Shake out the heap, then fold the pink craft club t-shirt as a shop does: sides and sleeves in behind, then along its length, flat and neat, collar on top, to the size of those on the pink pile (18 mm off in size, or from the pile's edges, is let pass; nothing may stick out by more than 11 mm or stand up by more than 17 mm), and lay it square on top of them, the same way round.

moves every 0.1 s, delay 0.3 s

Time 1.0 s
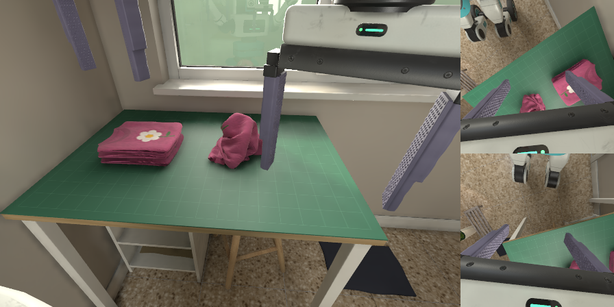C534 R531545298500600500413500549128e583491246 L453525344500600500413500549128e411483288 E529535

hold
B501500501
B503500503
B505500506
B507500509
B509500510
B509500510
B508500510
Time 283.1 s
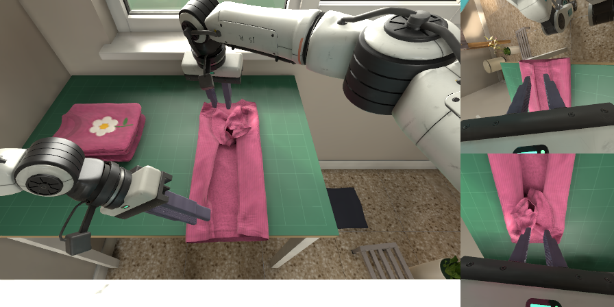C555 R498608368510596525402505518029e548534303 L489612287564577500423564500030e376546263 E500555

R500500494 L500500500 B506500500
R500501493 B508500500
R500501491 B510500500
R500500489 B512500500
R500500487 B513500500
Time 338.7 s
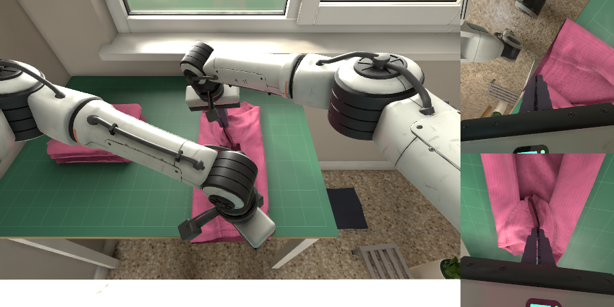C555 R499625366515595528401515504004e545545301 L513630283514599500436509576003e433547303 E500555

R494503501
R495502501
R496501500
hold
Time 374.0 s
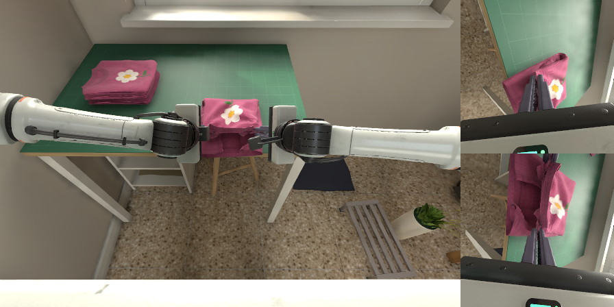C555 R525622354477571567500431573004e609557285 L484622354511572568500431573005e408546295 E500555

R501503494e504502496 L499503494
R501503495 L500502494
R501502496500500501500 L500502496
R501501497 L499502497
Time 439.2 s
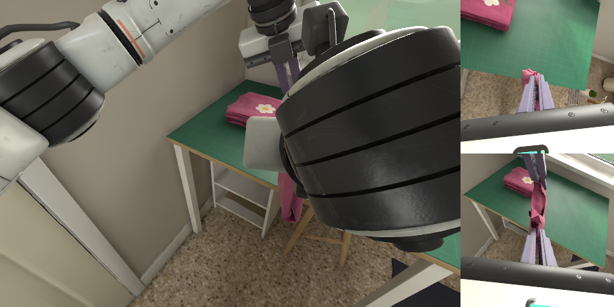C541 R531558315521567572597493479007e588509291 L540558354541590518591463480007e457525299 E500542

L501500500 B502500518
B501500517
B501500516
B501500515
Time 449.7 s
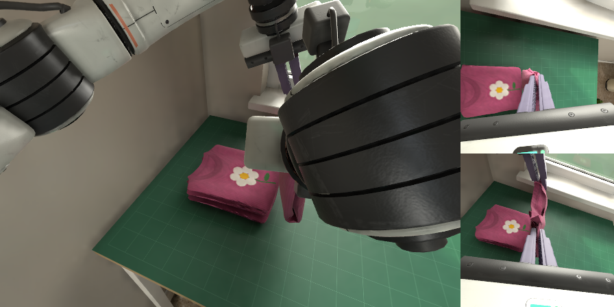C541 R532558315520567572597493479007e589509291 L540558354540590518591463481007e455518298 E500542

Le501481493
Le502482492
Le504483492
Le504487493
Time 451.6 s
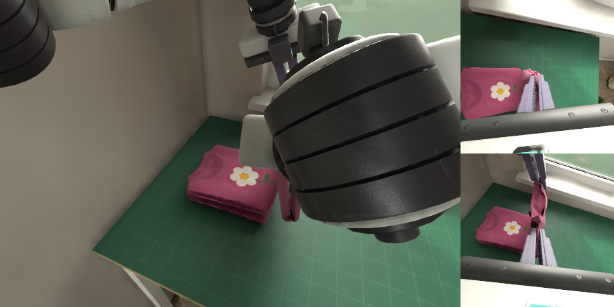C541 R530559317521566572597496476007e588504289 L540559355540590517591464477007e459506293 E500542

R493504508501504504500e493495500 L498505506501504502500
R493505507501504503500e492495500 L497506505500505502500
R493505506501504504500e491495500 L497507505500504502500
R492505505501503504500e491496500 L496507504501503502500
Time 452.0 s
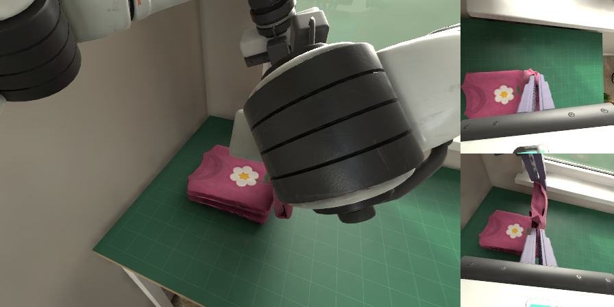C541 R528561320521566572596501471007e585502289 L539561358538591516590467472007e463510293 E500542

R491506504501502503500e490495500 L496506503501502502500
R491506504e489495499 L494507503501500502500
R492506504500501501500e489496500 L494507503501500503500
R492507504e490499502 L493507503501500503500
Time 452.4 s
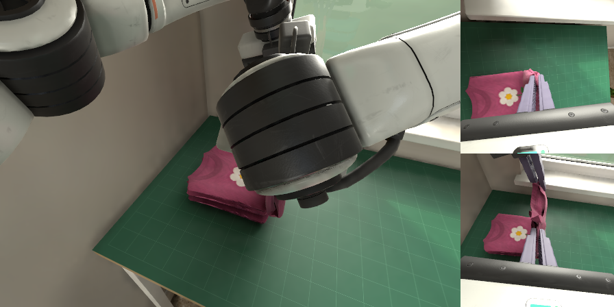C541 R525563322522567571594506466007e581500289 L538564360536592514589470466007e466513294 E500542

R491508504 L494508503501500503500
R491508504501500501500 L493509504501500502500
R491508503 L493509503501501502500
R491509503 L492509503501500503500
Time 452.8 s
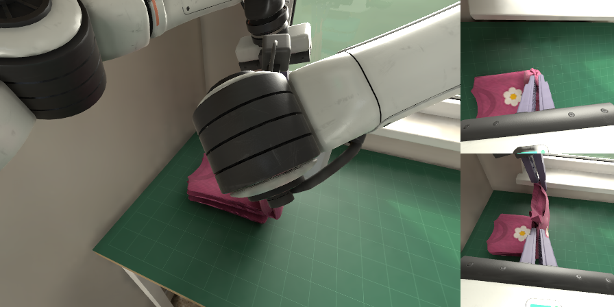C541 R521566324522567571593507465007e576500290 L535567361533593515590474466007e465513294 E500542

R491509504 L492509503501500503500
R491510504 L491509504501500503500
R491510504501500501500 L491509504
R491510503 L491510504500500502500
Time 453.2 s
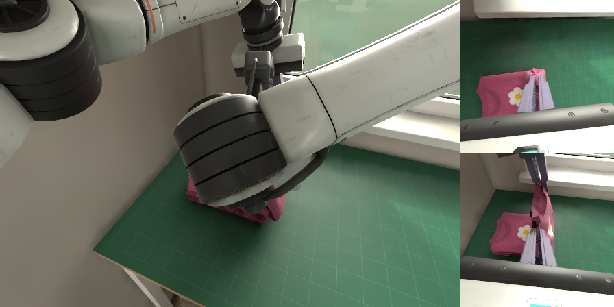C541 R517570326521566572593508465007e572502292 L532571363529594516591478466007e464514295 E500542

R491511503 L490510504501500503500
R491512504 L490510504501501503500
R491511504501500501500 L490510504501501503500
R491511503 L490511504501500503500
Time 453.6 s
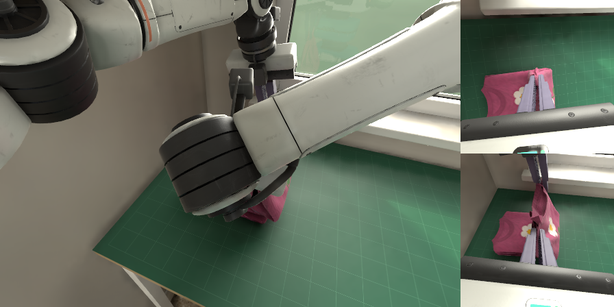C541 R514574327521566572593509465007e569504293 L529575364527595517592480466007e462515296 E500542

R492511503 L491510504
R493509503 L491508504500500502500
R494508503 L492507503500500502500
R495507502 L494507502501500502500
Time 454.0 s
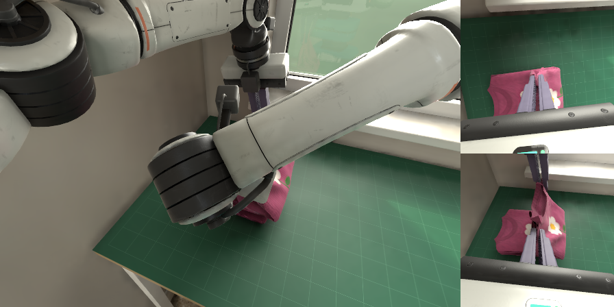C541 R510579329521565573593510465007e564507295 L524579366523596518592485465007e461517296 E500542

R496506501 L495506502
R497504501 L496504501
R498503501 L497502501500500501500
hold
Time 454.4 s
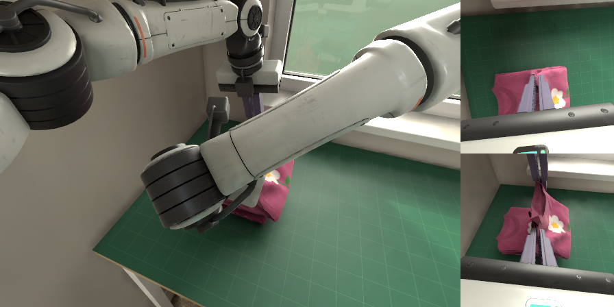C541 R507583330521565573593510465007e560510296 L521583367520596519593488465007e459518297 E500542

hold
hold
hold
hold
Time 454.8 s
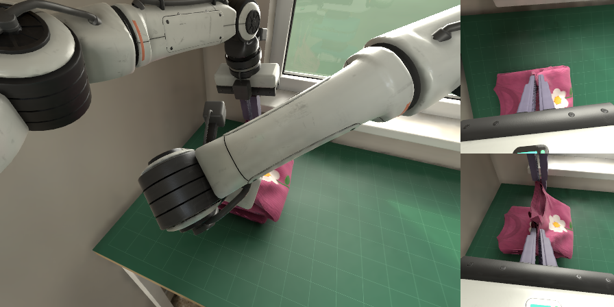C541 R506584331520565573593510465007e560511296 L520584368519596519593488465007e459518297 E500542

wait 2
Le501497498
Le503494497
Le504492496
Le505491496
Le506492496
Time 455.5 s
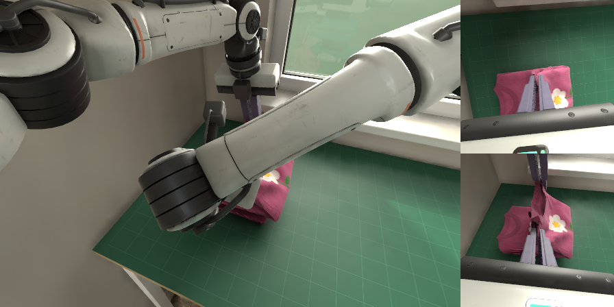C541 R506584331520565573593510465007e560511296 L520584368519596519593488465007e459517297 E500542

hold
hold
hold
hold
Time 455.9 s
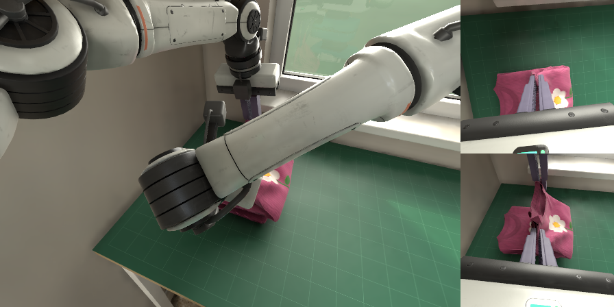C541 R506584331520565573593510465007e560511296 L520584368519596519593488465007e461514296 E500542

R499501500 L499501500
R498502501 L498503501
R496504502 L497504502
R495506502500499500500 L495506503
R494507503 L493507503501500501500
R492508504501499499500 L492509503501499502500e495505503
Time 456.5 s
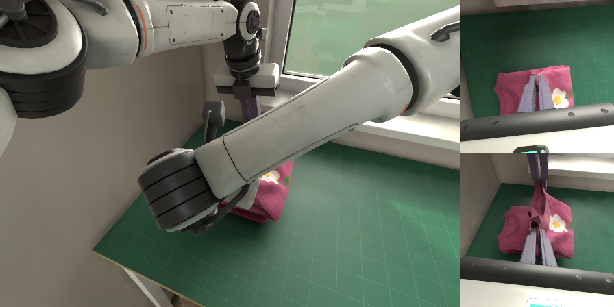C541 R505584331520565573593510465007e559511296 L519585368519596519593488465007e461515296 E500542

R491509504 L491509504e495507504
R491510504500499499500 L491510504500500501500e495508504
R492510504 L491510504501500502500e495506503
R491510504500499499500 L492510504e496507503
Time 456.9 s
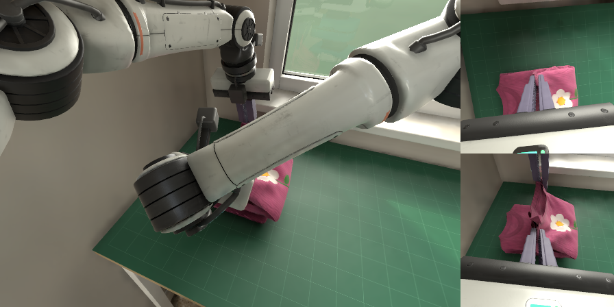C541 R502588332520565574594509466007e555514297 L516588369518597519593490466007e459517297 E500542

R491510504 L492510504500499502500e496508502
R491510503500499499500 L491510504e496508502
R491510504 L491510504501499501500e495506503
R491510504500498500500 L490511504501500502500e495507502
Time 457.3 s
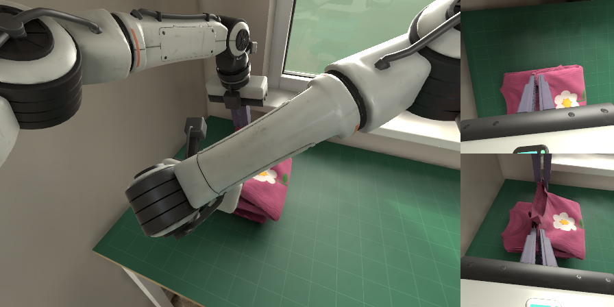C541 R498592334520565574594508467007e551517297 L512592371516597520594492466007e457520298 E500542

R491509504500498500500 L491510504501500502500e496506502
R491510504500499499500 L492510504e496506502
R491510504 L491510504501499501500e497506503
R491510504500499499500 L491510505501499502500
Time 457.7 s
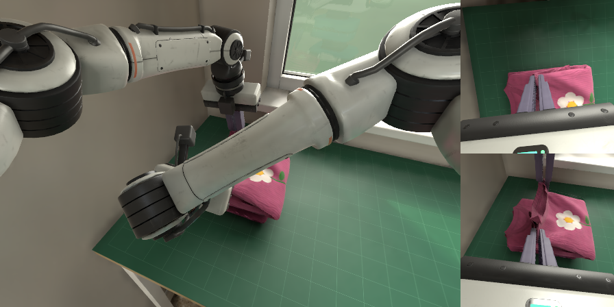C541 R495596336519564574595507469007e547520297 L508597373513597521594494467007e455523299 E500542

R491509503 L491510504
R491509503500499500500 L492509504
R492508503500499500500 L493508503500500501500
R494507503500499499500 L495507503
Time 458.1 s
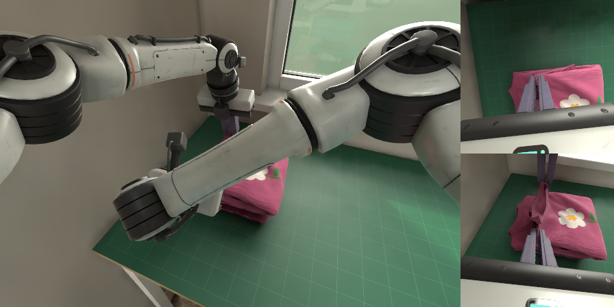C541 R491601337520564574595505470007e543523297 L505601375511597522595496468007e453525300 E500542

R496505502 L496505502500499501500
R497504501 L497503501
L498502501501500501500
hold
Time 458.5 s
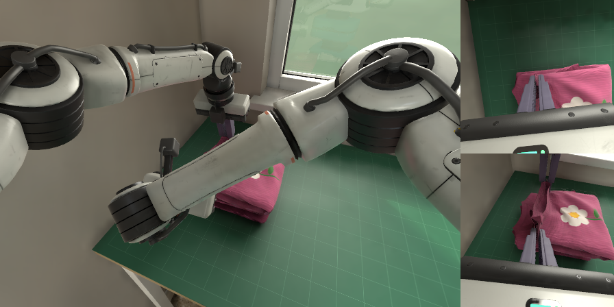C541 R488603339520564574596504471007e540526297 L502604376510597522595497468007e453527300 E500542

hold
hold
hold
hold
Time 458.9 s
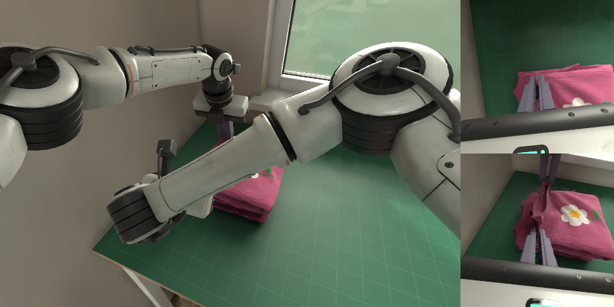C541 R487604339520563575596503471007e540526297 L502604376510597523595498468007e452527300 E500542

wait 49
R498502501
R498502501500499502500 L499502501500500501500
R497502501 L498502501
R496503502500499502500e498497499 L498502501501500501500
R495503502501499502500e497499499 L497502501
R495502502501499503500 L497502501501500502500
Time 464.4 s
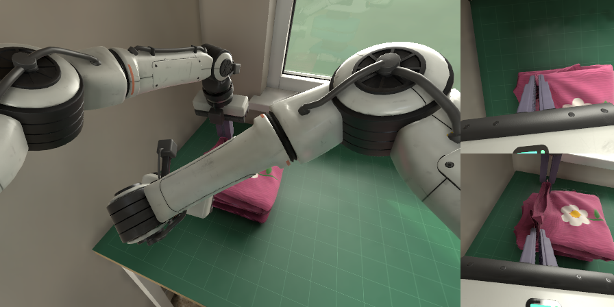C541 R487604339519563575596504472007e540526297 L501604376509597523595498468007e452527300 E500542

R496503502 L497502501501500502500
R496503502500499503500 L497502501501500502500
R496503502
R497503502e502507502 L498502501501500501500
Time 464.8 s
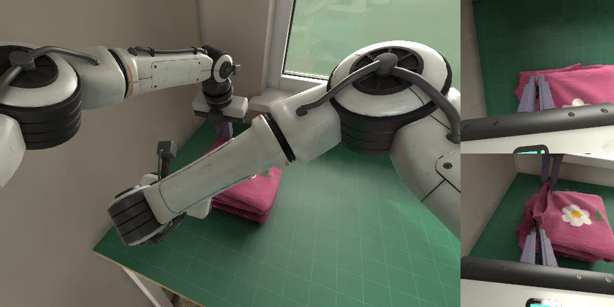C541 R485604340517563576596507473007e539526296 L501604376508597524595500468007e452526300 E500542

R497503501500500501500e502508502
L498502501
hold
R499503500
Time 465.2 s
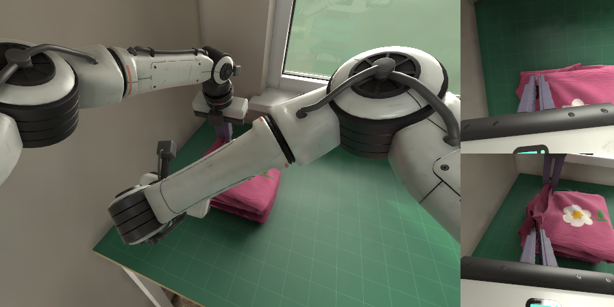C541 R485604341516562576596508473007e539528297 L500605377507596525595501468007e451526300 E500542

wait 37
R500501501500500500500
hold
hold
hold
R499502500
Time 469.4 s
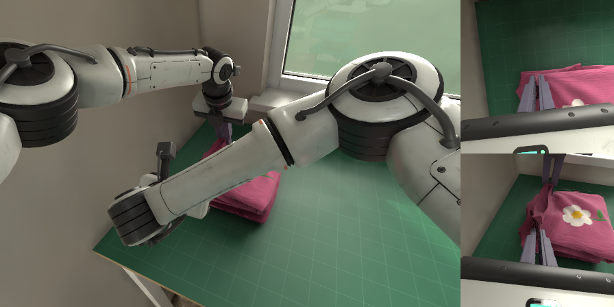C541 R485604341517562577596508473007e539528297 L500605377507596525595501468007e451526300 E500542

R498502500499499502500
R498503500499499502508 L498501501500500500508
R498502501
R498501501499500500517 L498500502500500501517
L498500502
R499500500500500501523 L498500501500500500523
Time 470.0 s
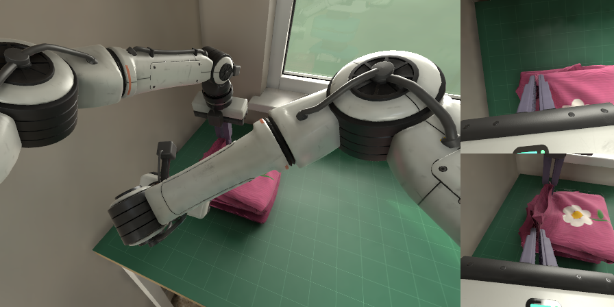C541 R484604341516562577596509473007e540528297 L500605377507596525595501468007e451526300 E500542

hold
R500499501
hold
R500500500 L500500500
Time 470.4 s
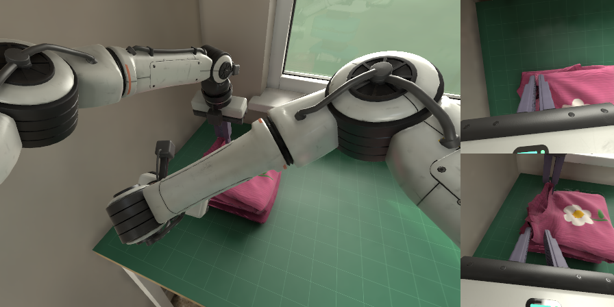C541 R484604340516562577596509473030e540528297 L499604377507597525595501468024e451526300 E500542

hold
hold
hold
hold
hold
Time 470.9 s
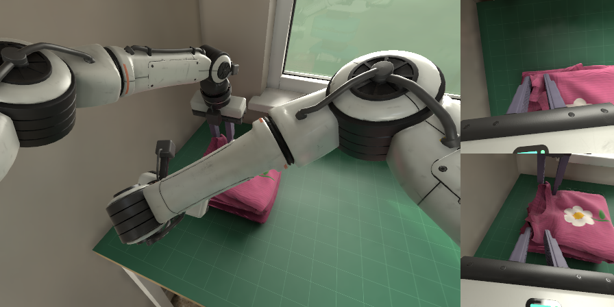C541 R484604341516562577596509473030e540528297 L499604377507597525595501468030e451526300 E500542

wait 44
R500500499 L500499500
R499499498 L500497500
R498498496500499500500 L500495500499500500500
R498497494 L500494500
R497496493501500501500 L500493500499500501500
R497496491501500501503 L499491499499500501503
R497495490501499501500 L500489499
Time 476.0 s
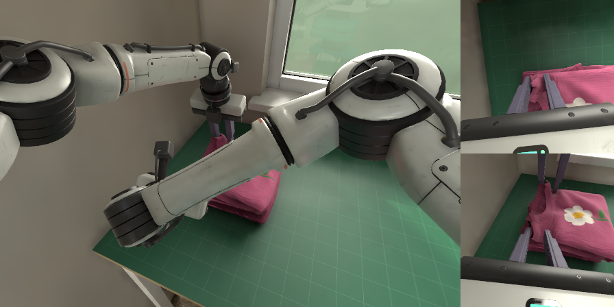C541 R483603339515562577596509474030e539527297 L499603377507597524595501468030e451525300 E500542

R497494491501499501504 L500488500499500500504
R498493492500499502500 L500488499
R500493493500499502500 L500488499498500501500
R503492493499499503500 L499487500
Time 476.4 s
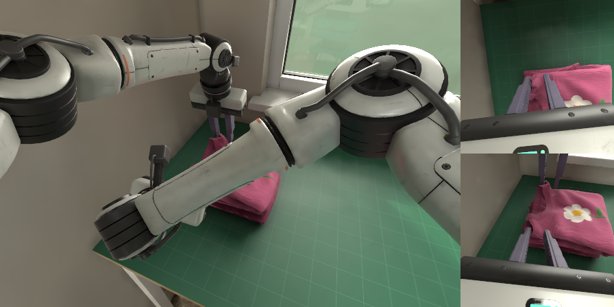C541 R482601335513561578596511475030e539526296 L499598377506597523595501468030e452524300 E500542

R506492492498498504500 L501488499499499501500
R509492492497497504500 L501488499
R512492491497497504500 L501489499
R515492491497498504500 L501490500500499501500
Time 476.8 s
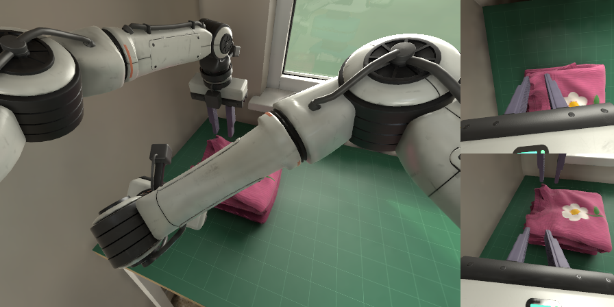C541 R483598332508563577596516477034e543523297 L499593376505598521595502469034e455523299 E500542

R517494491496498503500 L501491499
R519496491495496502500 L502492499
R520496491494495500500 L502493499
R521497492493494499500e533490498 L503495498499499500500
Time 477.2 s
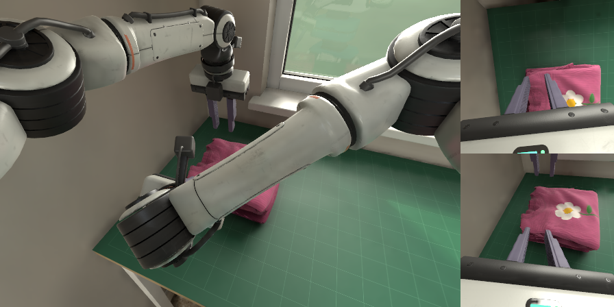C541 R489594328502567574596520480034e554520299 L499588376504598521595503470034e456521299 E500542

R523498493493494499500e535489496 L503495498
R527498493492493498500 L504496498
R529498494492493498500 L504496498500500499500
R531498495492493498500 L504496497500499499500
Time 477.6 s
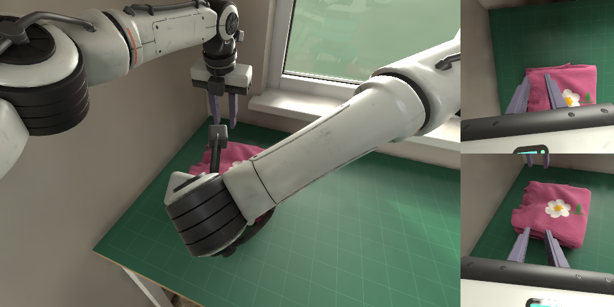C541 R498593324495574567597518487034e569516298 L500585375504598520596503471034e458521298 E500542

R533498495492494498500 L504495497
R536498496492494499500 L505496496
R539499496492493499500e551499475 L506496496
R541499497492493498500 L506497496500499499500
